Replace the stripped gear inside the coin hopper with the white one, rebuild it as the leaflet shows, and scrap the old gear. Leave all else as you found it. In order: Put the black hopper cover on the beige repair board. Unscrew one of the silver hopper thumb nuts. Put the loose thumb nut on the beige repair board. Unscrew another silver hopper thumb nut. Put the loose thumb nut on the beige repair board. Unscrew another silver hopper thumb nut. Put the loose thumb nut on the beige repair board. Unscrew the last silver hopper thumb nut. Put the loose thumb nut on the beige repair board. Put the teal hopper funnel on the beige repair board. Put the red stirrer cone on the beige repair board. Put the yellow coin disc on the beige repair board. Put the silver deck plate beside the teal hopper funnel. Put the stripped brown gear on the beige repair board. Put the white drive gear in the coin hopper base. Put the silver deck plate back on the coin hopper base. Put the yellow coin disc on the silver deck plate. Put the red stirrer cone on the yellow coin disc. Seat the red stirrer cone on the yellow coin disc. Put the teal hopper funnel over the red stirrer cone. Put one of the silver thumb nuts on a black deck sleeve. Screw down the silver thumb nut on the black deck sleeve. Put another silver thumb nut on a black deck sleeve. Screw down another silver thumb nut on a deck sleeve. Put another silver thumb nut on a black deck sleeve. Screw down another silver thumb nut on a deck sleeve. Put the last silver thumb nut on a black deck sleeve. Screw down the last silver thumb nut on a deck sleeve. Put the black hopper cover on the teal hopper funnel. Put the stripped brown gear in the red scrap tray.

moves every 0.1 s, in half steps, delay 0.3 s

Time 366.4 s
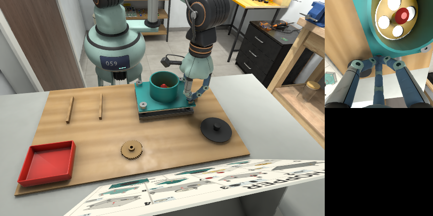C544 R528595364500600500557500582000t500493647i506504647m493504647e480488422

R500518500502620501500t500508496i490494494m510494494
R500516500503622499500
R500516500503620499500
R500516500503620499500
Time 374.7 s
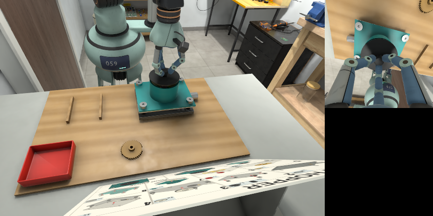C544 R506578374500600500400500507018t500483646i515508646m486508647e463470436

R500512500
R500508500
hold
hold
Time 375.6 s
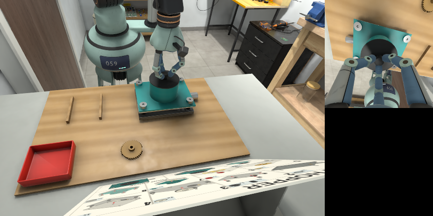C544 R506580374500600500400500507019t500483646i516509646m485508647e464471435

Rt500493500i506504500m493504500
Ri504502500
Ri501501500m499501500
R501486498t500504501i497498501m504498500
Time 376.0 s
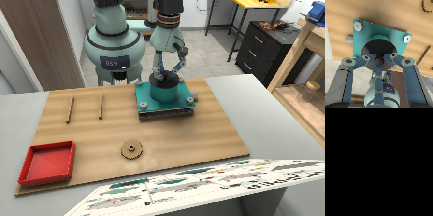C544 R506581374500600500400500507033t500476646i521512646m479512647e464471435

R499458497
R489446477t500502500i498499500m501499500
R472460432t500505498i494497498m506496498
R459482396t500501500i498499500m501499500
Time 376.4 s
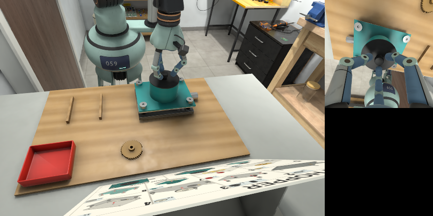C544 R506578374500600500400500507032t500476647i521512647m479512647e464471436

R452496379
R450504382
R452508385
R455524388
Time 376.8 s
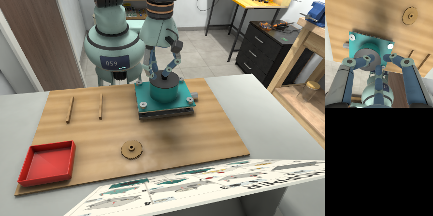C544 R498571354500600501400500507025t500479647i518510647m482510646e462476427

R460554398
R469584420
R480608447
R489610469
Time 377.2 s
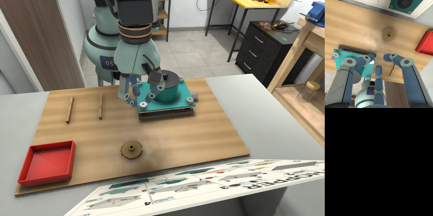C544 R489575333501600501400500507026t500479647i518511647m482510647e462486414

R497588489
R501562498
R500528500
hold
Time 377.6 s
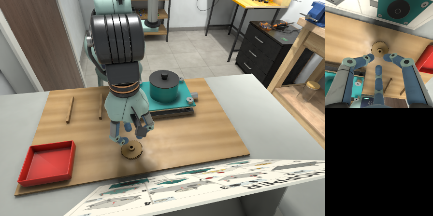C544 R485599323500600501400500507026t500479647i518511647m482510647e462505401

hold
hold
R500516500
R498528499
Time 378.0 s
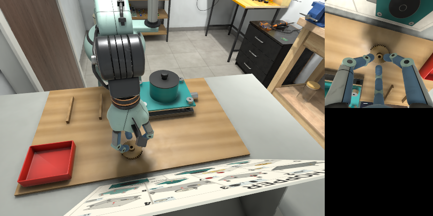C544 R485602323500600500400500507026t500479647i518511647m482510647e462506400

R498528499
R499518497500502500500
R498510499
hold
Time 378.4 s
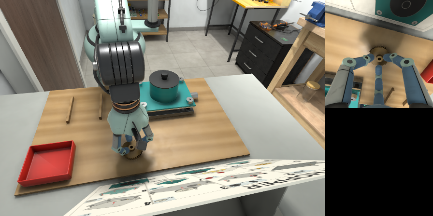C544 R485607323500600500400500507026t500479647i518511647m482510647e463508399

Rt500506500i495497500m505498500
hold
Rt500506500i495497500m505497500
Rt500506500i495497500m505497500
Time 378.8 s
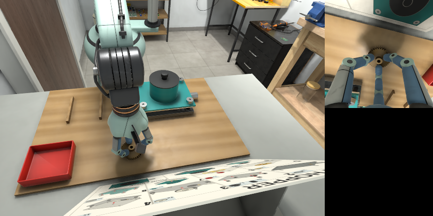C544 R485608323500600500400500508024t500480647i517510647m483510647e463509399

Rt500501500i499499500m505497500
Rt500503498i496497498m504498498
Rt500507496i492495495m507496495
Ri491495495
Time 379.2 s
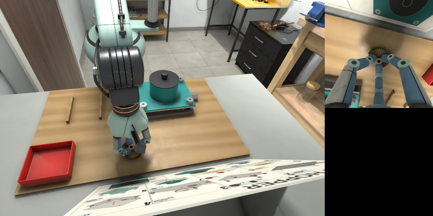C544 R485608323500600500400500508014t500485648i513508648m487508648e463508399

Ri492496496
hold
hold
R500486500
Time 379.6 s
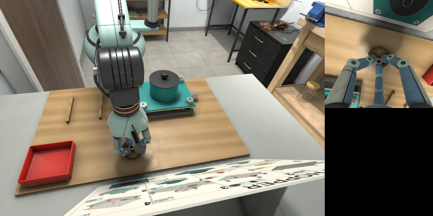C544 R485608323500600500400500508013t500486647i512507647m488508646e463509399

R496468499
R475446494
R447432487
R415442476
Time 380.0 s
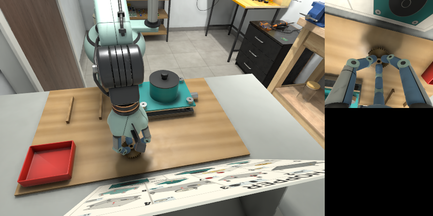C544 R484605322500600500400500508013t500486647i512508647m488508646e462507400

R392466470
R384486468
R382496467
R382500469
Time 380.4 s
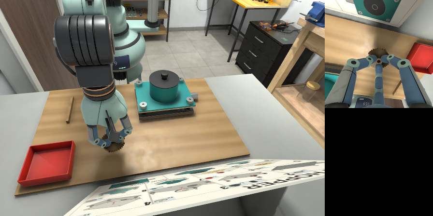C544 R467593318501600500400501508013t500486647i512508647m488508646e454503400

R387506471i493494496m506495497
R417516477499500502500
R448526485
R479520493
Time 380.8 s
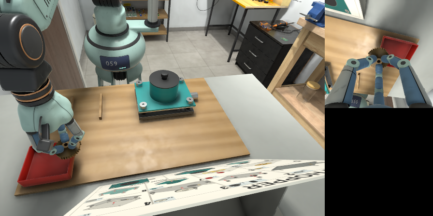C544 R442593311501600500400501508013t500486647i512508647m488507646e442509396

hold
R500500500
hold
R500504500
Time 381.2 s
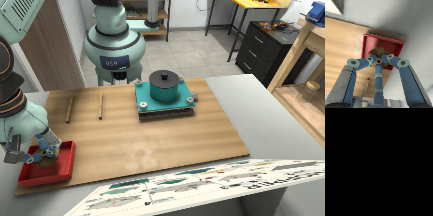C544 R435597309500600500400500508013t500486647i512507647m487507646e439513394

R496526501
R492548499
R494550500
R498536499t500505498i495496497m505497498
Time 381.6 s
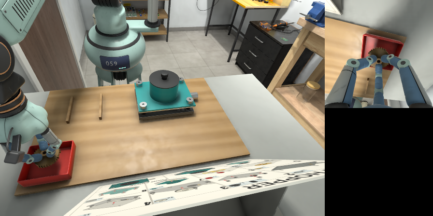C544 R435599309500600500400500508013t500486647i512507647m487507646e438514393

R500518500t500502499i498499499m502499499
Rt500499500i501501500m499500500
Rt500497500i503501500m497501500
Rt500495500i504502500m496502500
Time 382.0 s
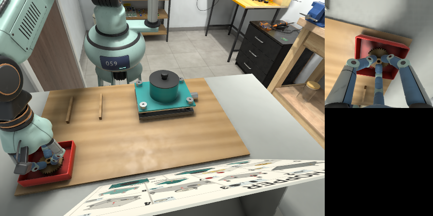C544 R434607309500600500400500508014t500486647i513507647m487508647e438517392

Rt500494500i505503500m495503500
Ri503502500m497502500
Rt500498500
hold
